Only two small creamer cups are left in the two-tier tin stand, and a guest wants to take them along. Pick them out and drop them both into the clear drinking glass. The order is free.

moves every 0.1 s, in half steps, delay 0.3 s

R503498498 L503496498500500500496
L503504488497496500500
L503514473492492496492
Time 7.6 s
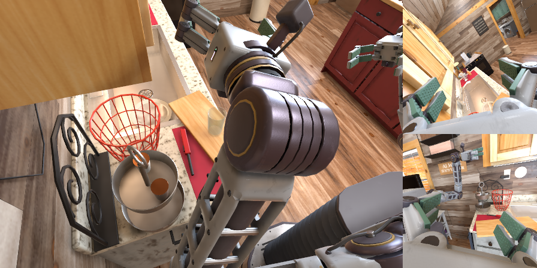C554 R625593382418507444451540577112e715666365 L511544338490507599594534507112e499631245

L501526457487486492500
L500536443482480489496
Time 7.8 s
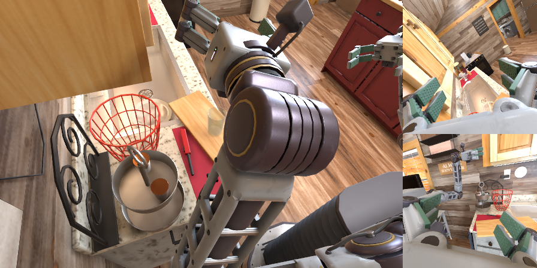C554 R625593382418507444451540577112e715666365 L511544338490508599594534507109e499631245

L500544433480474487500
L499546428479472485491
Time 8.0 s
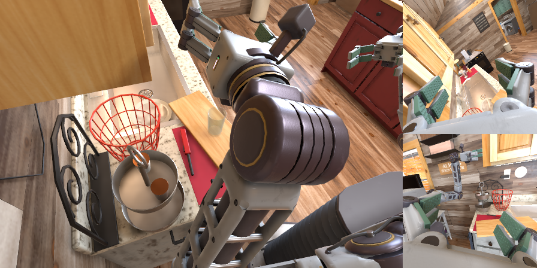C554 R625593382418507444451540577112e715666365 L511546335486511598594532509104e499632245

L499548428478472484500
L498548430477472482494
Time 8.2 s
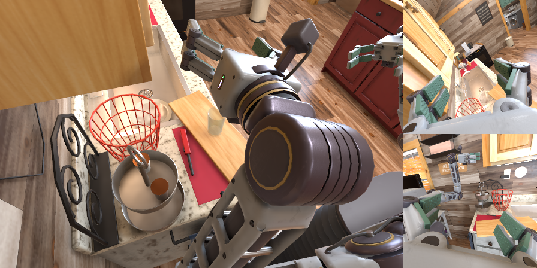C554 R625593382418507444451540577112e715666365 L511551328479518596595529515100e499633245

L496550431479472481500e501498482
L492552436481472481492e507500470
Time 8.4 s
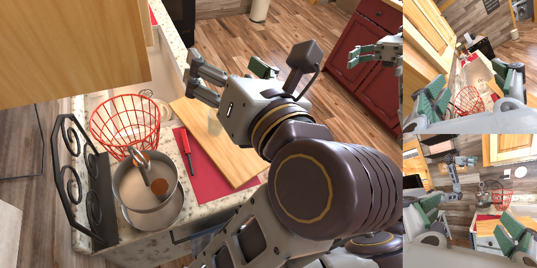C554 R625593382418507444451540577112e715666365 L510556321471526592594525523091e500634245

L492548446484476485500e509504466
L493536463486482488500e507502470
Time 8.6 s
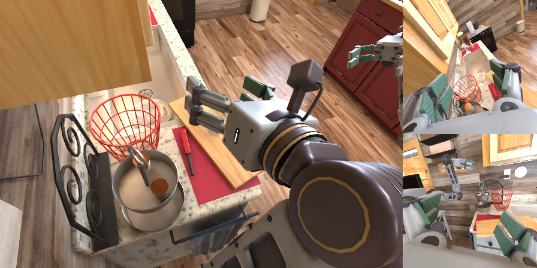C554 R625593382418507444451540577112e715666365 L510562314464535586593521530087e500635244

L494530475490486490500e509502468
L493526478490486490500e509502458
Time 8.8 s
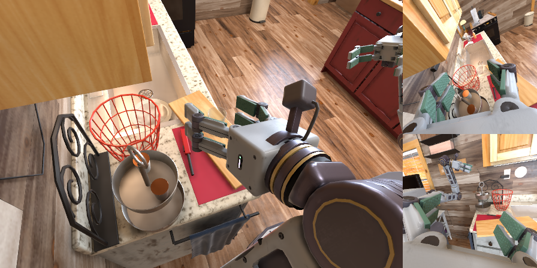C554 R625593382418507444451540577112e715666365 L508568307458542580591517538079e501635241

L492528476491486492496e516498451
L491530477491484492500e518502450
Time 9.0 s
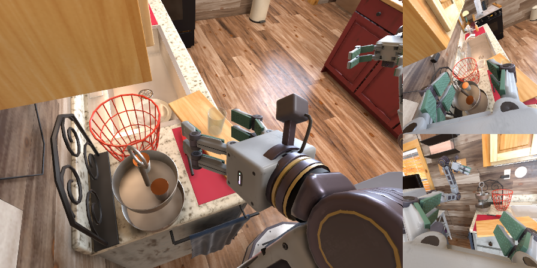C554 R625593382418507444451540577112e715666365 L507571304455547576589515543079e502636238

L489536478492484489500e518506454
L487538480490484487496e518508457
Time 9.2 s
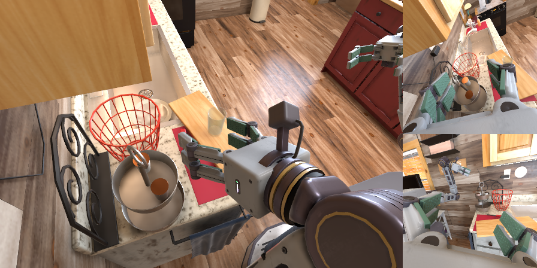C554 R625593382418507444451540577112e715666365 L506575302453551572587513547077e503637234

L480548483489480486500e523506453
L470558487490474483491e527508453
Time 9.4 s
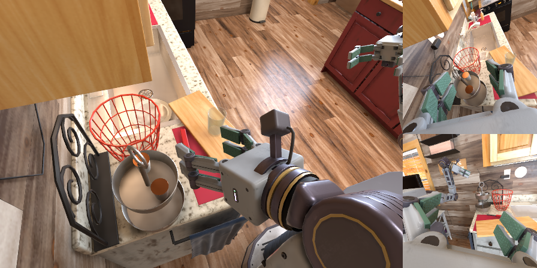C554 R625593382418507444451540577112e715665365 L505578299451554568585512552075e505637229

L465568493487472480500e524506458
L463566500487470480500e515500469
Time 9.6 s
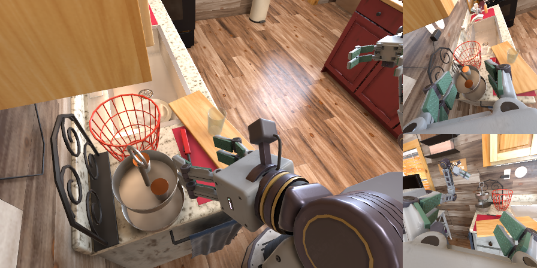C554 R625593382418507444451540577112e715666365 L503583298450559563582510556071e507638225

L462562509490470480500e509494481
L461560514490470480500e502488489
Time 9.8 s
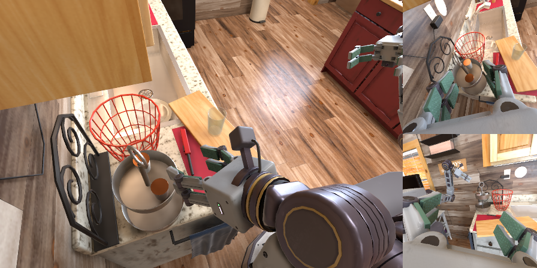C554 R625593382418507444451540577112e715665365 L499590297448565555576507564061e510639219

L460558520491474482500e501476484
L462554523494476485500e500470483
